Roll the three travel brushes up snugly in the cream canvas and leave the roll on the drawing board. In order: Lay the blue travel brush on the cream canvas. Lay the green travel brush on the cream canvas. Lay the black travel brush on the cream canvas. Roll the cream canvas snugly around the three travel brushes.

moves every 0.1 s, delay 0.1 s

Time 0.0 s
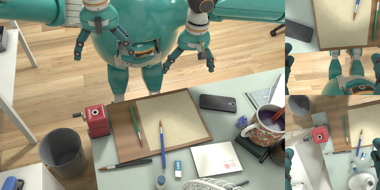C552 R478610370500600500599500512126t500425646i512574647m488574647e406572375 L540634380500600499401500488126t500575645i512426647m488426647e611590393

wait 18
Rt500501500i500499500m500499500 Lt500499500i500501500m500501500
R500499500t500509500i500491500m500491500 L500499500t500491500i500509500m500509500
R500498500t500512500i500488500m500488500 L500498500t500488500i500512500m500512500
Rt500511500i500489500m500489500 Lt500489500i500511500m500511500
Rt500508499i500490499m500490499 Lt500492500i500511500m500511500
Rt500506500i500489500m500489500 Lt500493500i500511500m500511500
Rt500506500i500489500m500489500 Lt500494500i500511500m500511500
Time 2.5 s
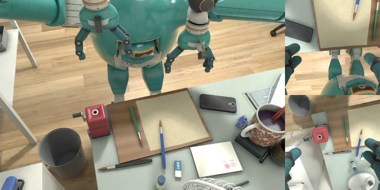C552 R478610370500600500599500512101t500440646i512557647m488557647e406571375 L540633380500600499401500488101t500560646i512442647m488442647e611590393

Rt500506500i500488500m500488500 Lt500494500i500511500m500511500
Rt500507500i500489496m500489496 Lt500494499i500511496m500511496 B497501502
Rt500508500i500489491m500489491 Lt500493499i500511492m500511492 B487504509
Rt500509500i500487485m500487485 Lt500492500i500513486m500513486 B473509519
Rt500509497i500489488m500489488 Lt500491496i500512487m500512487 B461513527
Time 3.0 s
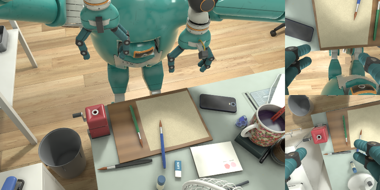C552 R480610372500600500599500513072t500450646i512539641m488539641e409572378 L542634384500600500401500486073t500550645i512461641m488461641e614590402

Rt500509493i500489493m500489493 Lt500490494i500511492m500511492 B454515531
Rt500509489i500490497m500490497 Lt500491490i500510497m500510497 B455515531
Rt500512487i500494499m500494499 Lt500488487i500506499m500506499 B464512525
Rt500510490i500494499m500494499 Lt500490490i500506499m500506499 B479507515
Rt500508495i500496500m500496500 Lt500492494i500505499m500505499
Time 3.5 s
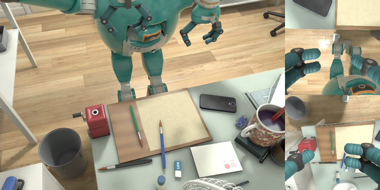C552 R494609397500600499597500524040t500467633i512524631m488524631e422571392 L554633414500600499403500476040t500533633i512476631m488476631e624590436

Rt500506498 Lt500494498
Rt500505500 Lt500495500i500502500m500502500
Rt500507500 Lt500494500
Rt500504499i500499499m500499499
Rt500501500i500499500m500499500 Lt500499500
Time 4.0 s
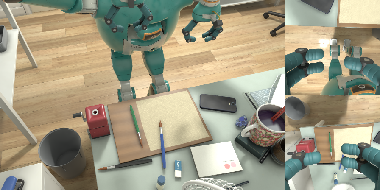C552 R494610396500600500597500524027t500477630i512520631m488520631e422571391 L554633414500600499403500476027t500524629i512480630m488480630e624590435

Rt500500499 Lt500499500i500501500m500501500
Rt500502499i500497499m500497499 Lt500497499i500503499m500503499
Rt500502500i500501500m500501500 Lt500499500i500501500m500501500
Rt500501501i500501500m500501500 Lt500499500i500499500m500499500
R500501499500499500500 L499501497500497500500
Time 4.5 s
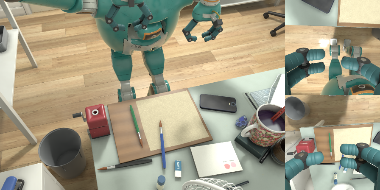C552 R494610396500600500597500524023t500479629i512519630m488519630e422571392 L554633414500600499403500476023t500521629i512482630m488482630e624590435

R498503497500497500500 L496504490500489500500
R497505494500494500500 L491507482500480500500
R495507491500490500500 L487511474500471500500
R494510488500487500500 L485513468500465500500
R493513486500485500500 L485513466500463500500e482499481
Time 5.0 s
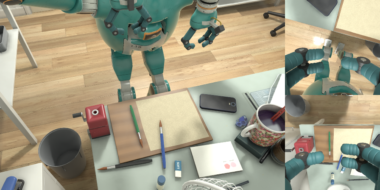C552 R492612393500600500593500535024t500479630i512520630m488520630e420575390 L550637405500600500418500443024t500521629i512480630m488480630e618591428

R491514484500482500500 L484514466499462499500e480498481
R490515482500480500500 L484513466499462499500e479499481
R490517481500479500500 L484513466499461500500e479500482
R490517481500479500500 L485514466499462500500
R490516481500479500500 L485514466499462500500
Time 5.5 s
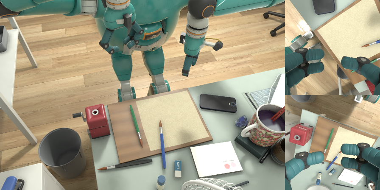C552 R487621383500600500575500567024t500479630i512520630m488520630e415583388 L541644385501600500478500403024t500521629i512480630m488480630e605591417

R490516481500479500500 L485513466499462500500
R490516481499479500500 L485513466499462500500
R491516482499480500500e492510500 L484513467499462500500
R491516482500480500500e491509501 L484514466499462500500
R490516481500479500500 L485513466499462500500
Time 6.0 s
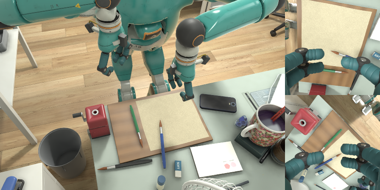C552 R482630373500600500543500590024t500479630i512520630m488520630e410590387 L532652366500600501549500413024t500521629i512480630m488480630e591594408

R490516481500479500500 L485514467499463500500
R490516481499479500500 L485517468499463500500
R491515482499479500500 L486522470499463500500
R492514484500480500500 L488530474499466500500
R493512485500481500500 L491536481499471500500
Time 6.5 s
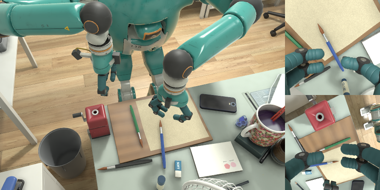C552 R476639362500600500504500600024t500479630i512520630m488520630e407596386 L524662349500600501594500467024t500521629i512480630m488480630e573602401

R494508488500483500500 L494539488499477500500e486518495
R496504492500486500500 L497535493499484500500
R497502496499490500500 L498526497499489500500
R499500498499493500500 L499517498499493500500
L500508499
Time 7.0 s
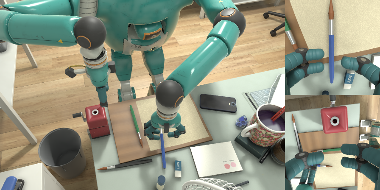C552 R474642357500600500477500597024t500479630i512520630m488520630e406598386 L521680343500600500600500501024t500521629i512480630m488480630e568610399

R500500500 L500502500
hold
hold
L501508496
L501516493500499500500
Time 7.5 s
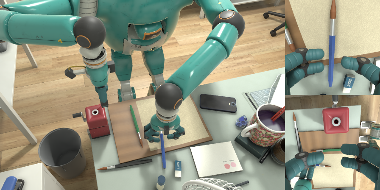C552 R474642357500600500476500597024t500479630i512520630m488520630e406598386 L522682342500600500600500502024t500521629i512480630m488480630e568611399

L501520493
L501519493
L500515496
L500510499
hold
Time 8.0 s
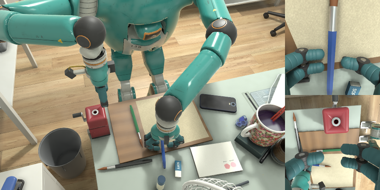C552 R474642358500600500476500597024t500479630i512520630m488520630e406598386 L522690340500600500600500503024t500521629i512481629m488481629e565617398

Lt500500501i500499502m500499502
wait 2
L501504500t500500502
L501503500i500498503
L501501500
L500500500m500498502
hold
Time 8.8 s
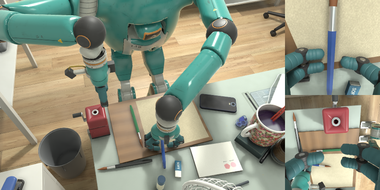C552 R474642357500600500476500597024t500479630i512520630m488520630e406598386 L522689340500600500600500503024t500521630i512480631m488480631e565617398

L500501500
Lm500499501
hold
Lt500495499i500504500m500504500
Li500506500m500506500
Lt500495499
Lt500497500i500506500m500506500
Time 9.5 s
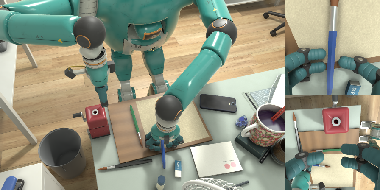C552 R474642357500600500476500597024t500479630i512520630m488520630e406598386 L522689340500600500600500503015t500516629i512485631m488484631e565617398

Lt500498500i500505500m500505500
Lt500497500i500505500m500505500
Lt500497500i500505500m500505500
Lt500501500i500503500m500501500
Lt500498499i500502499m500502499
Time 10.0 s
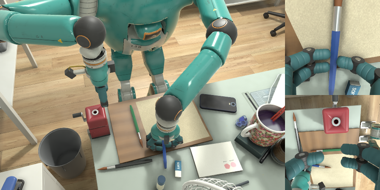C552 R474642357500600500476500597024t500479630i512520630m488520630e406598386 L522689340500600500600500503008t500515630i512490631m488489631e565617398

Lt500496498i500503498m500504498
Li500503498
Lt500496498
hold
hold
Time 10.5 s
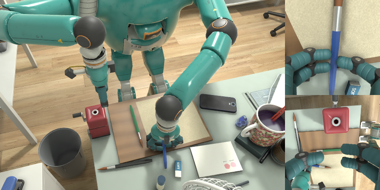C552 R474642357500600500476500597024t500479630i512520630m488520630e406598386 L522689340500600500600500503007t500514630i512490631m488490631e565617398

L500495500
L500488500500501500500
L501478501500505500500
L503473504500511500500
L507478509500522500500
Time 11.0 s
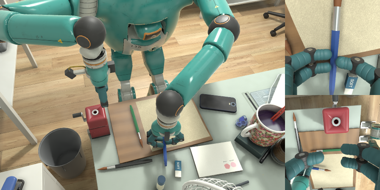C552 R474642357500600500476500597024t500479630i512520630m488520630e406598386 L522681340500600500600500495005t500513629i512491630m488491630e567612399

L510489515501532500500
L511495517501536500500
L512498518501537500500
L512500518501537500500
L512500518501537500500
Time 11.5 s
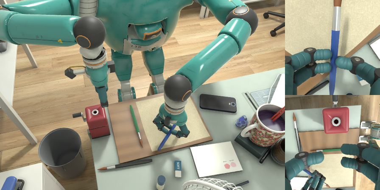C552 R474642357500600500476500597024t500479630i512520630m488520630e406598386 L529678350500600500575500434005t500513629i512491630m488491630e580608401

L511501517500537500500
L510503515500535500500
L507506511501528500500
L504508506501519500500
L502506503501510500500
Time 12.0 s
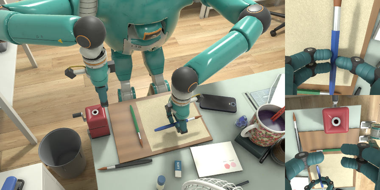C552 R474642357500600500476500597024t500479630i512520630m488520630e406598386 L533680357500600500527500404005t500513629i512491630m488491630e589609404

hold
hold
hold
L500506501
L500513502500499500500
L501516502500498500500
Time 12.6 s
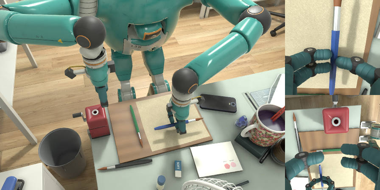C552 R474642357500600500476500597024t500479630i512520630m488520630e406598386 L534682357500600501524500403005t500513629i512491630m488491630e589611403

L501514502
L500512501
L500509500
L500504500
hold
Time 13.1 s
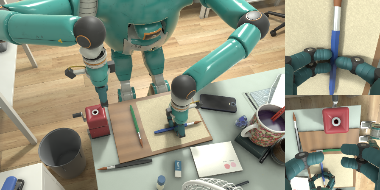C552 R474642357500600500476500597024t500479630i512520630m488520630e406598386 L534689358500600501526500403005t500513629i512491630m488491630e589614403

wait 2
Lt500499500i500501500m500501500
Lt500501500i500499500m500499500
Lt500502500i500498500m500498500
L500501500t500504500i500496500m500496500
Lt500504500i500495500m500495500
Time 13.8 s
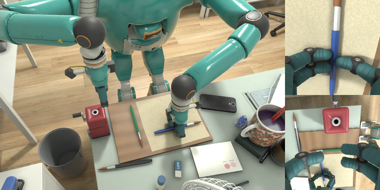C552 R474642357500600500476500597024t500479630i512520630m488520630e406598386 L534689358500600500526500403008t500514629i512490630m488490630e589614403

Lt500502500i500495500m500495500
hold
hold
Lm500499500
R501500500500501500500 L500499500
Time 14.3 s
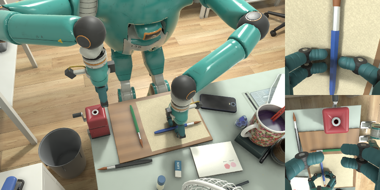C552 R474642357500600500476500597024t500479630i512520630m488520630e406598386 L534689358500600500526500403016t500517629i512484630m488485630e589614403

R505502501500508500500e503497499 L500493500
R509503502500516500500e505496498 L500485500
R515504503500525500500e509497495 L502475501e504482503
R518506504500532500500e513498493 L506466504
R520506505500535500500e514497493 L515458510
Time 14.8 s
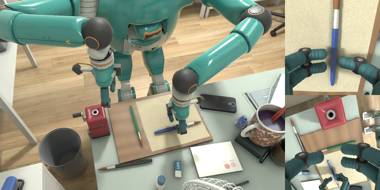C552 R480644359500600500513500599024t500479630i512520630m488520630e410597384 L535678359500600500526500403016t500517629i512484630m488484630e591607405

R521507505500536500500 L522455517
R521508505500536500500 L527455521
R521509504500536500500 L529457523
R520512504500536500500 L530465524
R519517504500536499500e514501494 L533473526
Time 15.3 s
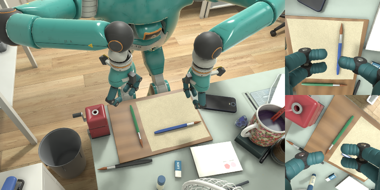C552 R491649361499600500573500568024t500479630i512520630m488520630e419597379 L550655370500600500526500403016t500517629i512484630m488484630e607594417

R517526504500532500500e512504494 L534482526
R514533504500527500500e512510493 L534487527
R508538502500518500500e506514494 L534492527
R503539501500510499500e502514496 L534495527
R501537501500507499500e501516496 L533496526
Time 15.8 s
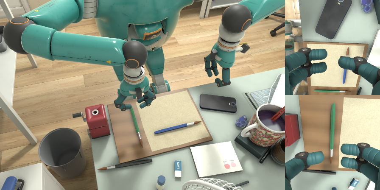C552 R498667362500600500595500532024t500479630i512520630m488520630e424602376 L569648385500600500526499403016t500517629i512484630m488484630e624592435

R501536501500505500500e501516496 L531496525
R502527500500503500500 L524496519
R500519500500503500500 L517498514
R500509499 L509499507
hold
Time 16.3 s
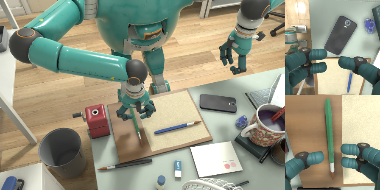C552 R498680362500600500597500525024t500479630i512520630m488520630e425608375 L580647395500600500526500403016t500517629i512484630m488484630e632593448

hold
hold
hold
R499508501
R499517501
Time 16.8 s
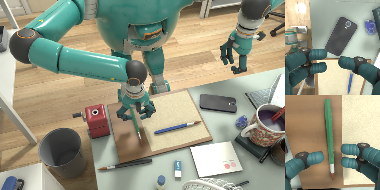C552 R498682363500600500597500525024t500479630i512520630m488520630e425609374 L580647395501600500526500403016t500517629i512484630m488484630e632593448

R499520500
R500518500
R500515500
R500509500
hold
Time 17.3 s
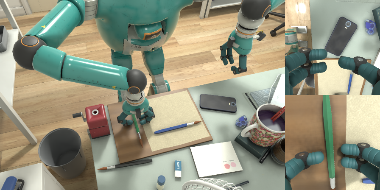C552 R498691363500600500597500525024t500479630i512520630m488520630e426614374 L580647395501600500526500403016t500517629i512484630m488484630e632593448

R500501500
hold
hold
R500502500
R500503500
hold
hold
R500500500
R500498500i500500501m500500501
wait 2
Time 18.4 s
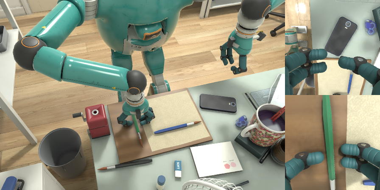C552 R498690363500600500597500525025t500479630i512520631m488520631e426614374 L580647395501600500526500403016t500517629i512484630m488484630e632593448

hold
Rt500505500i500495500m500495500
hold
Ri500494500m500494500
Rt500503500i500494500m500494500
Rt500503500i500494500m500494500
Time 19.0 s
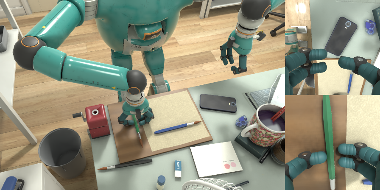C552 R498690363500600500597500525015t500483630i512515631m488515631e426614374 L580647395501600500526500403016t500517629i512484630m488484630e632593448

Rt500503500i500494500m500494500
Rt500504500i500494500m500494500
Rt500499499i500499499m500499499
Rt500501498i500498498m500498498
Rt500503497
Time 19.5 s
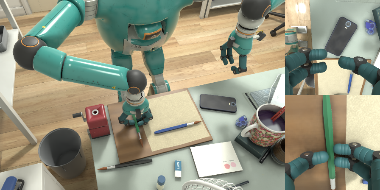C552 R498690363500600500597500525007t500485629i512509631m488509631e426614374 L580647395501600500526500403016t500517629i512484630m488484630e632593448

hold
Rt500503499i500498499m500498499
hold
hold
R500494500500499500500
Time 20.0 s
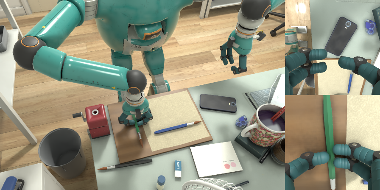C552 R498690363500600500597500525005t500486629i512508630m488509630e426614374 L580647395501600500526500403016t500517629i512484630m488484630e632593448

R500487500500498500500m500498499
R502478500500494500500t500503499
R507473500500488500500e505485500
R517479501500478500500e514489498
R525489502500468500500e522496495
